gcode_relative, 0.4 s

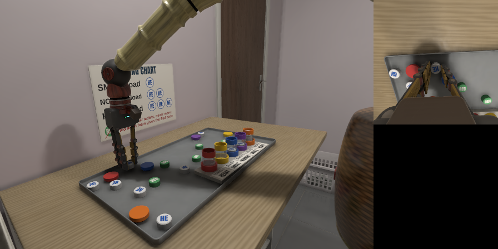R 695 407 39, 0 0 -100, 9 -100 0, 30. Camera 108 681 316, 71 -66 -26, -69 -72 -5

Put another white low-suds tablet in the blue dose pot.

G91 G1 X-39.2 Y-57.6 Z41.3 A0.0 B0.0 C0.0 S25.5
